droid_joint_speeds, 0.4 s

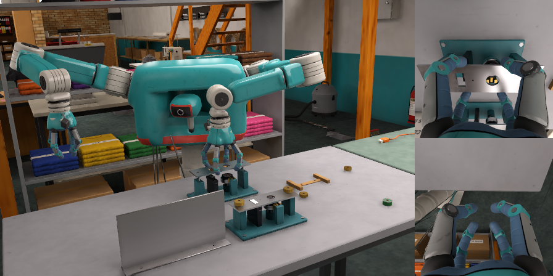R joints 106 86 -102 112 -72 77 -30, 419 -365 165, 0 1 -100, -32 -95 -1, 34, tips 0 -24 123, 24 0 123, 0 24 123, -24 0 123. L joints 95 43 -86 106 -82 78 -119, 415 100 95, -1 0 -100, -94 34 1, 73, tips 0 43 123, 44 0 123, 0 -43 123, -44 0 123. Torso joints 430. Camera 1581 59 522, -96 0 -28, 1 100 -5

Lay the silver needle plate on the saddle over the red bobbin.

[0.00, 0.00, 0.00, 0.00, 0.00, 0.00, 0.00, 0.73, 0.000, 0.000, 0.000, 0.000, 0.000, 0.000, 0.000, 0.000, 0.000, 0.000, 0.000, 0.000, -0.02, 0.01, -0.02, 0.02, -0.03, -0.02, 0.03, 0.53, 0.000, 0.000, 0.000, 0.000, 0.000, 0.000, 0.000, 0.000, 0.000, 0.000, 0.000, 0.000, 0.000]
